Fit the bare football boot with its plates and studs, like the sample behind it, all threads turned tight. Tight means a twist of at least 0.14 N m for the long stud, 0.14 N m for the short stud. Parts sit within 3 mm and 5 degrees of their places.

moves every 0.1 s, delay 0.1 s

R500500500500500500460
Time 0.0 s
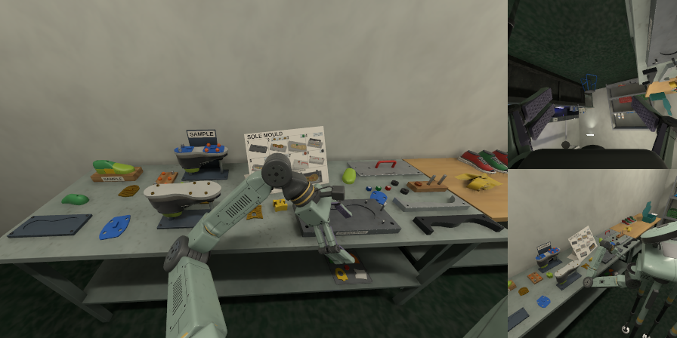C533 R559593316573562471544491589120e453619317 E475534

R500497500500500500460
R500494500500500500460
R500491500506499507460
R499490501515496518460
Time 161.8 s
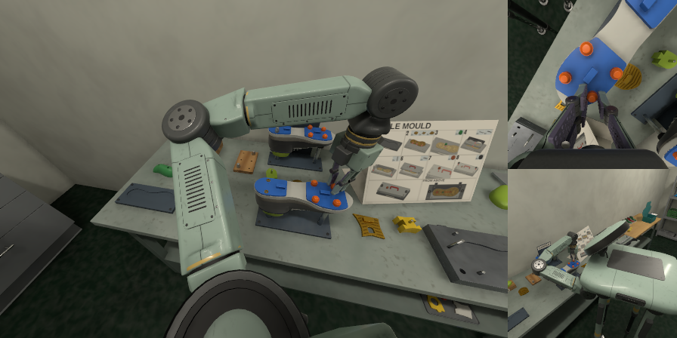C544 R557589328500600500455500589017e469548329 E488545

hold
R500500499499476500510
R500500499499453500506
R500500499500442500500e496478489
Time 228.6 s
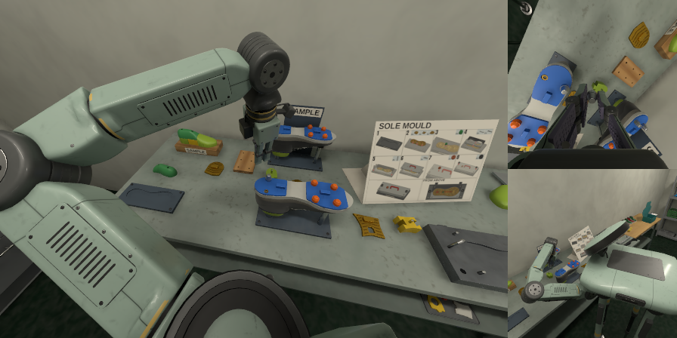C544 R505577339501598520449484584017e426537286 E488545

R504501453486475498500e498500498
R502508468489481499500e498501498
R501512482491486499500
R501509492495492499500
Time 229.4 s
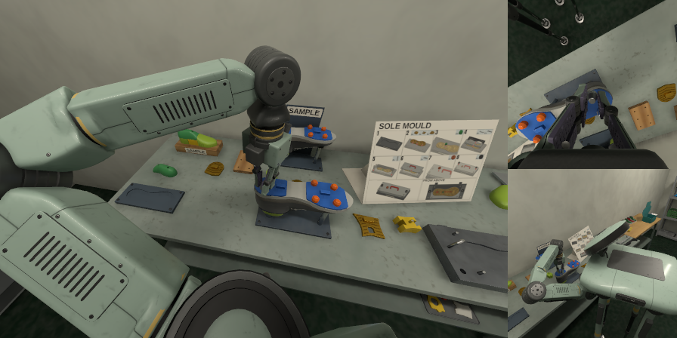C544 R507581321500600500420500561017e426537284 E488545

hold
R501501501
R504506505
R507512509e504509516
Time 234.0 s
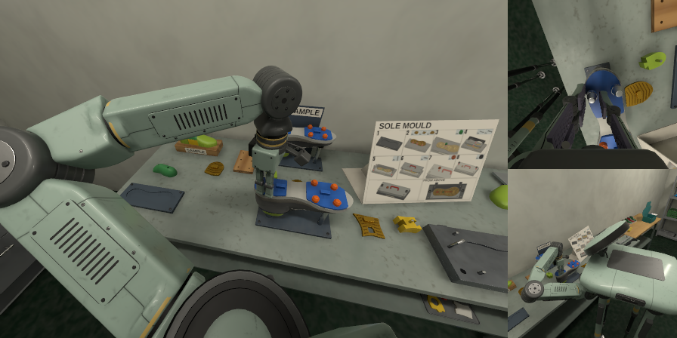C544 R510589325500600500522500597023e427540290 E488545

R500501500500442500500e499504502
R500501500500443500500e500501501
R500501500500443500500e500499499
R500501500500451500477e500501501
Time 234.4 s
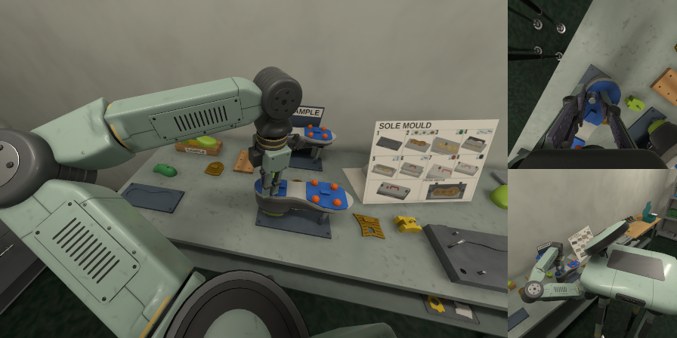C544 R510589325500600500441500581023e427541291 E488545

R500500500500490500500
R500500500500532500500e498527518
R500500500500553500500e499525516
R500500500500557500500e500513508
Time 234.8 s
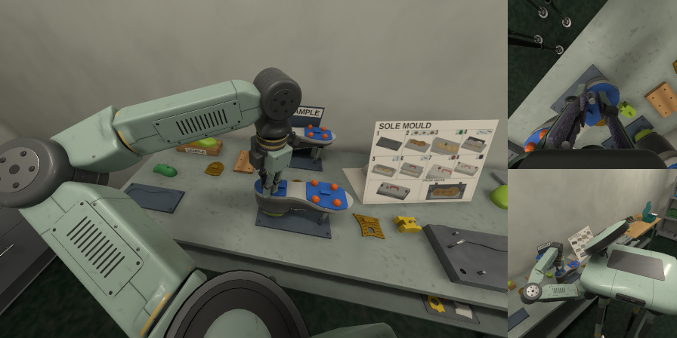C544 R510589325500600500461500592017e427548295 E488545

R500500500500558500500e501504503
R500500500499558500500e500499500
R500500500500557500500e501503502
R500500500500557500500e501504503
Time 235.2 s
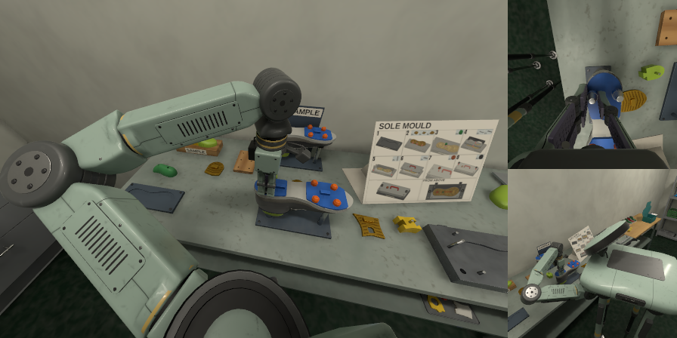C544 R509589325500600500543500590017e426550296 E488545

R500500501500557500500e501500501
R500500501500558500500e500498499
R500500501500557500500e501499500
R500500501500557500500e501500501
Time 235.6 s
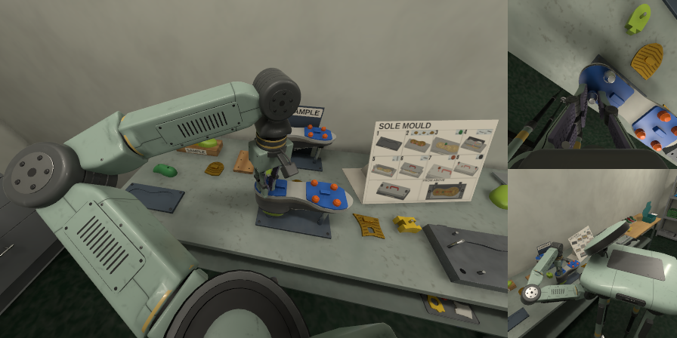C544 R510589325500600500593500538017e426550297 E488545

R500500501500557500500e501498500
R500500501500556500500e501497499
R500500501500557500500e501504503
R501500501501550500510
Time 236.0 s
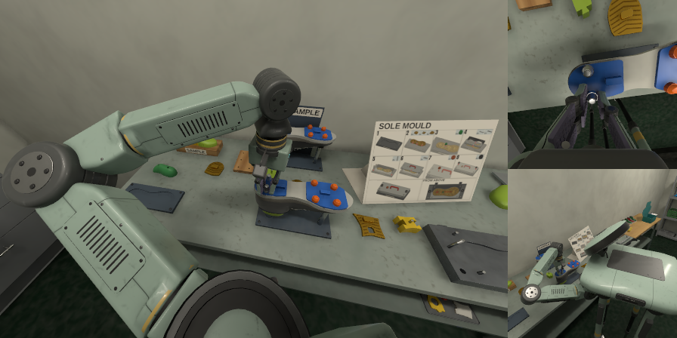C544 R509589325500600499590500457017e427550297 E488545

R501500501501510500506
R501500501500469500500e499480488
R500500500500447500500
R500499500500442500500
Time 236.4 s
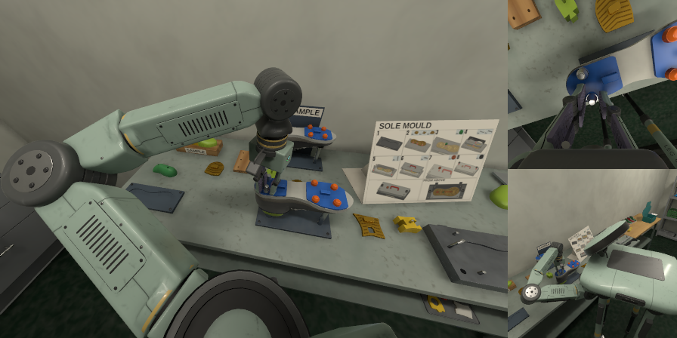C544 R510589325499600500595500468023e427546294 E488545

R500500500500443500500e500483487
R500500500500443500500e498497496
R500500500501442500500e499503501
R500500500501443500500e499499499
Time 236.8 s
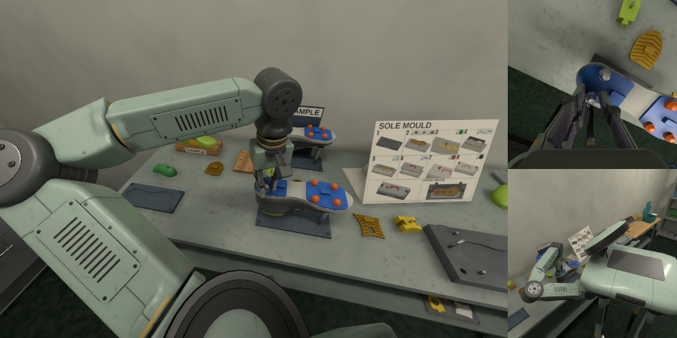C544 R510589325500600500592500540023e427541291 E488545

R500500500500443500500e499498498
R500500500500443500500e499500499
R500500500500443500500e499502500
R500500500500443500500e500499499
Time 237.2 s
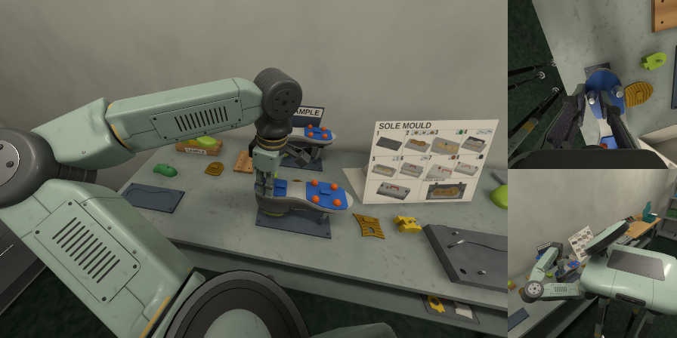C544 R510589325500600500521500598023e427541291 E488545

R500500500500443500500e500497498
R500500500500442500500e499500499
R500500500500442500500e499502500
R500500500500450500477e500499499
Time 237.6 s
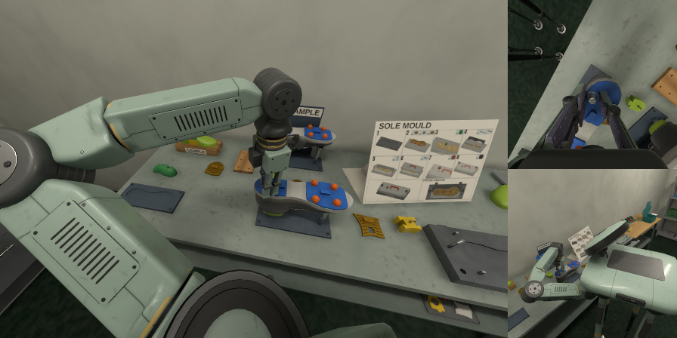C544 R510589325500600500442500582023e427540290 E488545

R500500500500489500500
R500500500500532500500
R500500500500553500500
R501500500500557500500e500520514
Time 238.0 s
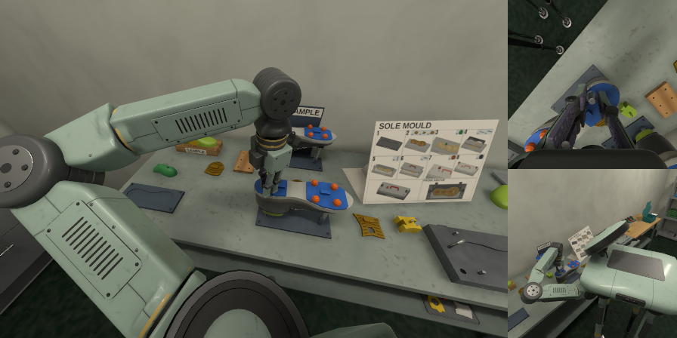C544 R510589325500600500452500588018e427544293 E488545

R500500500500557500500e500507505
R500500500500557500500e500502501
R500500500500557500500e500502501
R500500500500558500500e500499499
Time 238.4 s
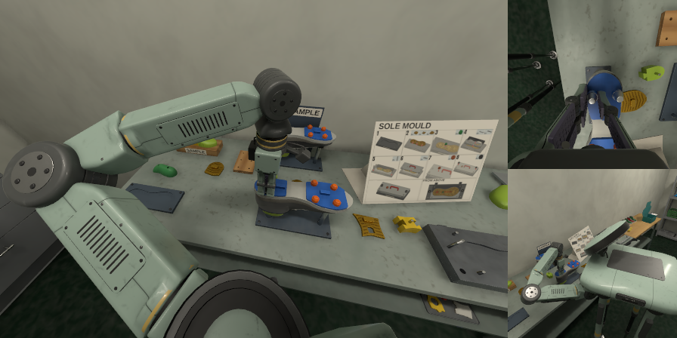C544 R509589325500600500543500590017e427550297 E488545

R500500500500558500500e500497498
R500500501500557500500e500500500
R500500501500557500500e500501501
R500500501500557500500e500498499
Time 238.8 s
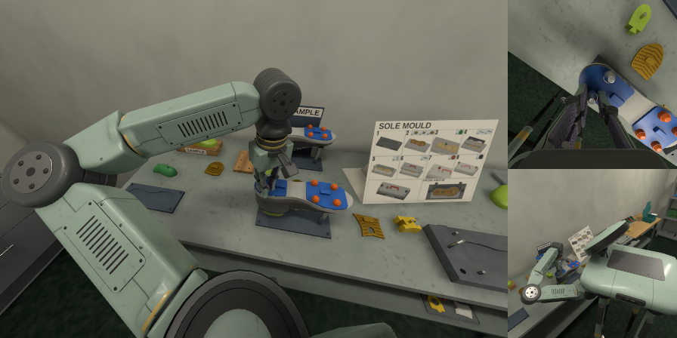C544 R510589325500600500592500538017e427550296 E488545

R500500501500557500500e500497498
R500500501500557500500e501500500
R500500501500558500500e501502502
R500500501500554500500
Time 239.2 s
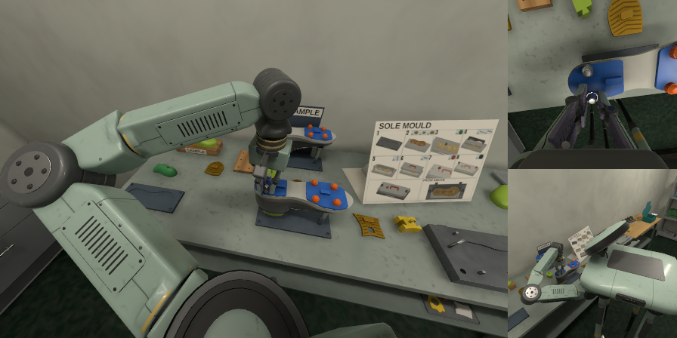C544 R509589325500600500586500449017e427550296 E488545

R501500501500535500500e501512509
R501500501500514500500
hold
hold
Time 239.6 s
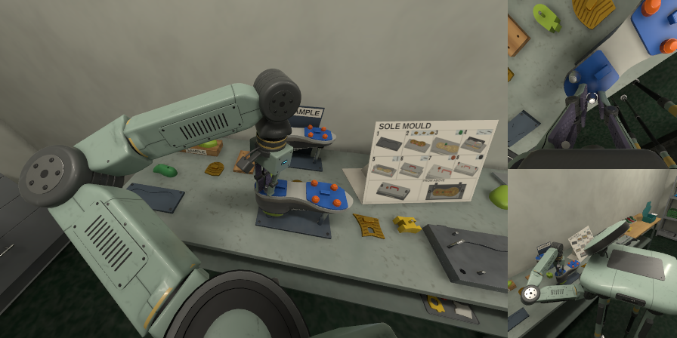C544 R509590325500600500565500424017e427553299 E488545

R501500501500476500510
R501499501500453500506
R500499501500443500500e500466477
R500500500501443500500e500474481
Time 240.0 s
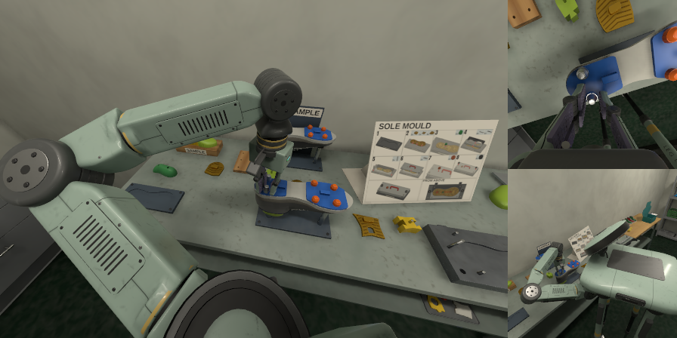C544 R510589325500600500591500458023e427548296 E488545

R499500500501442500500e500487490
R500500500500443499500e500497497
R500500500500444499500e499501499
R500500500500443500500e500502501
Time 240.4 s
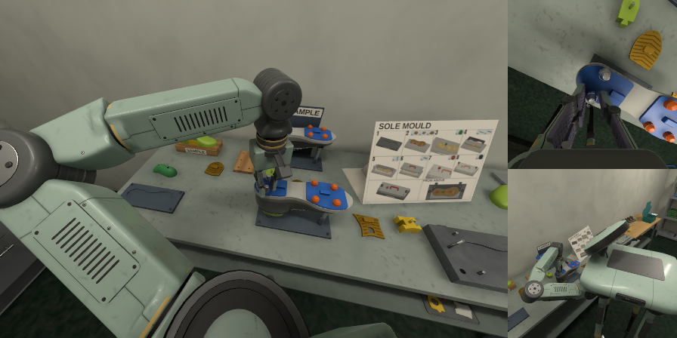C544 R510589325500600500592500540023e427541291 E488545

R500500500500442500500e501499499
R500500500500442500500e500497498
R500500500500443500500e500500500
R500500500500442500500e500505504
